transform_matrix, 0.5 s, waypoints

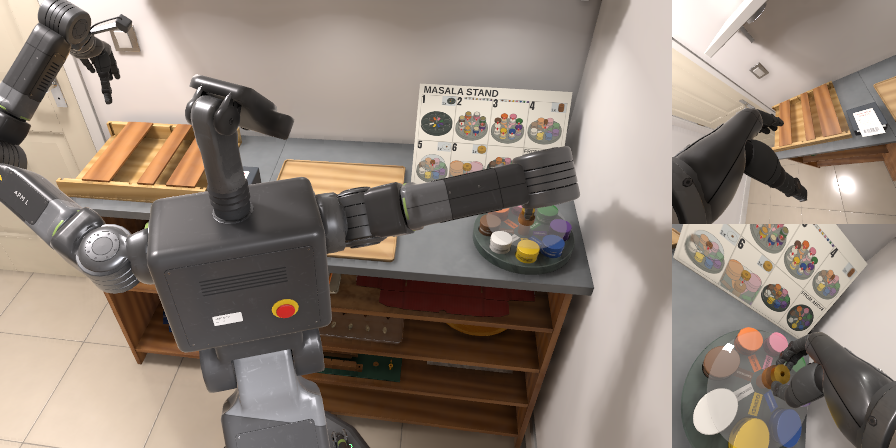R 233 -710 109, -1 0 -100, 87 -49 0, 22, tips 16 29 124, 24 66 125, 6 66 125, -10 43 56, -22 42 51. L 493 242 465, 0 0 -100, -100 2 0, 96, tips 15 12 123, 21 -106 124, 4 -106 125, -13 -107 122, -28 -104 102. Base. Camera -759 -54 1053, 74 -12 -66, -20 -98 -5
right matrix: 0.490 0.872 -0.005 0.233 0.872 -0.490 -0.001 -0.710 -0.003 -0.004 -1.000 0.109; gripper: 0.022; thumb: 0.016 0.029 0.124; index: 0.024 0.066 0.125; middle: 0.006 0.066 0.125; ring: -0.010 0.043 0.056; little: -0.022 0.042 0.051
left matrix: -0.020 -1.000 0.005 0.493 -1.000 0.020 0.000 0.242 0.000 -0.005 -1.000 0.465; gripper: 0.096; thumb: 0.015 0.012 0.123; index: 0.021 -0.106 0.124; middle: 0.004 -0.106 0.125; ring: -0.013 -0.107 0.122; little: -0.028 -0.104 0.102
base: 0.000 0.000 0.000

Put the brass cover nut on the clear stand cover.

right matrix: 0.741 0.672 -0.005 0.234 0.672 -0.741 0.004 -0.710 -0.001 -0.006 -1.000 0.108; gripper: 0.008; thumb: 0.017 0.053 0.115; index: 0.022 0.054 0.121; middle: 0.006 0.052 0.120; little: -0.021 0.041 0.052
left matrix: -0.020 -1.000 0.005 0.494 -1.000 0.020 -0.001 0.242 0.000 -0.005 -1.000 0.465
